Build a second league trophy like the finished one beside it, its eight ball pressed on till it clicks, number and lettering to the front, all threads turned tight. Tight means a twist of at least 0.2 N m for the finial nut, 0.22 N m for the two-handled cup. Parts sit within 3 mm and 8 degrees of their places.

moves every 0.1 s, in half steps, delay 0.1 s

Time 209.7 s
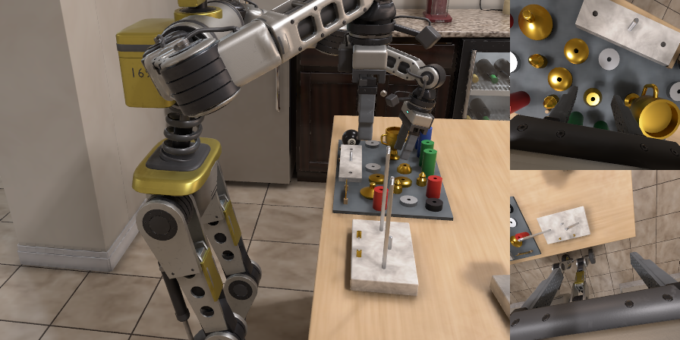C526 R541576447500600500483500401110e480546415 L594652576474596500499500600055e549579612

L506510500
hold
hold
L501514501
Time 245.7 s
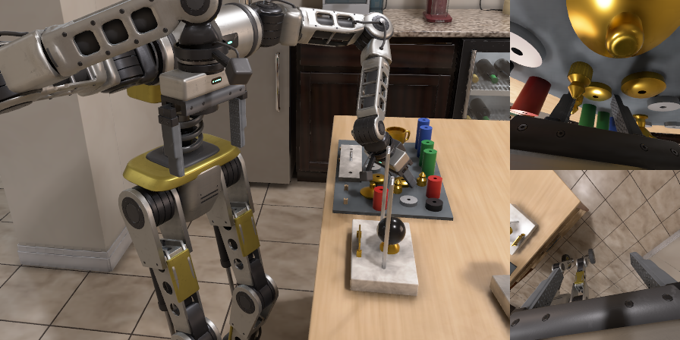C526 R481576418500600500436500423110e413546421 L592661559553579531450500587054e573572598

L500500500500500500482
hold
hold
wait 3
L500486500
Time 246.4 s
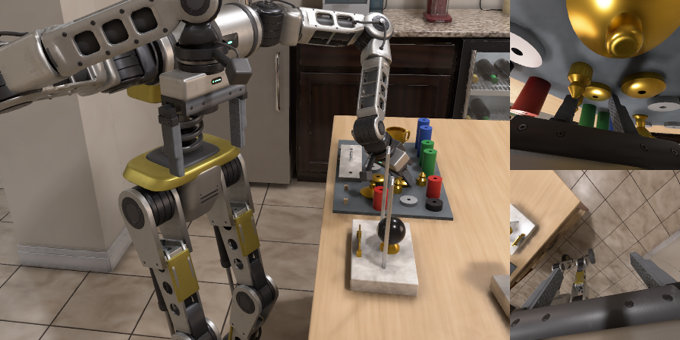C526 R481576418500600500436500423110e413546421 L592661559553579531450500587046e573572598

L500468497
L502446483500504500500
L504430463500508500500
L503424443499510501500
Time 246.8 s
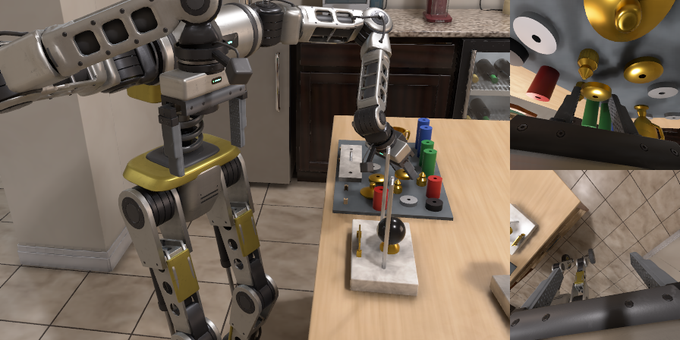C526 R481576418500600500436500423110e413546421 L593650555554579529452500588046e573568599

L500426426499512501500
L492432417500514503500
L488436413500516503500
L483438412500518503500
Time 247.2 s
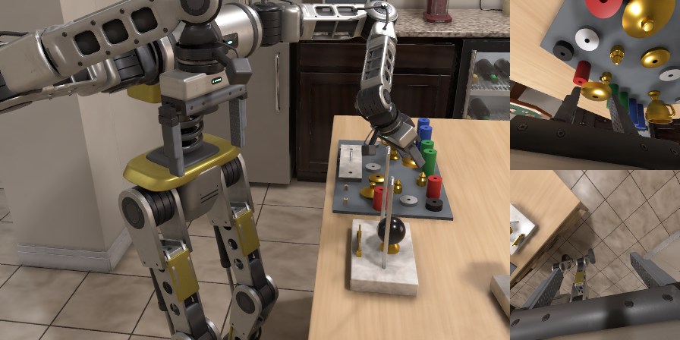C526 R481576418500600500436500423110e413546421 L591635538555580523462500592046e576563591

L481440412499518504500
L478442412499518504500e506468437
L479444410497518503500
L479446407497518503500
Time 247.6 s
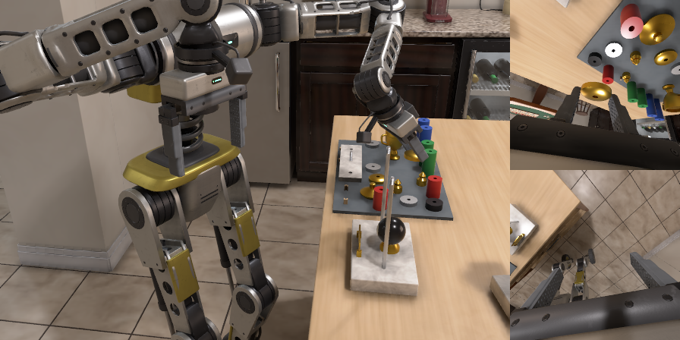C526 R481576418500600500436500423110e413546421 L587622519556582515475500597046e577557577

L478450406499516504500
L476454405500516503500
L476456405500516500500
L472460404499514499500
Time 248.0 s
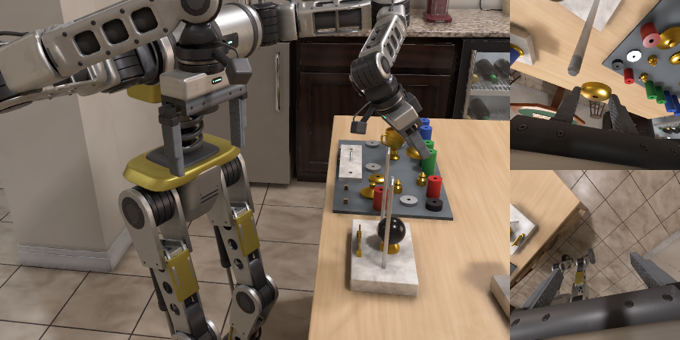C526 R481576418500600500436500423110e413546421 L581612499556583508486500599046e575552561

L469464404499514499500
L463466404499514499500
L456468406500512497500
L448472409500510494500
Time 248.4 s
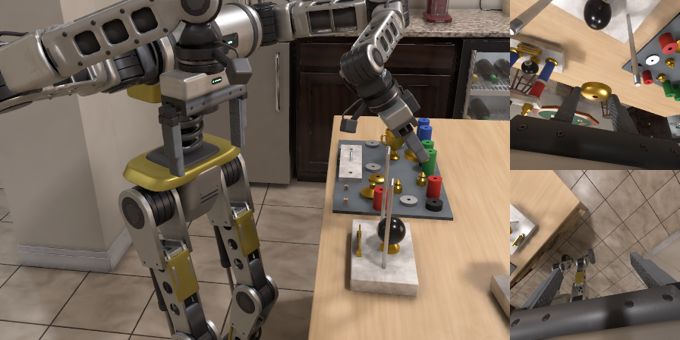C526 R481576418500600500436500423110e413546421 L573605478557582503496500600046e568549543

L447478413498508493500
L450486424500506492500
L458494440501504493500
L474498466
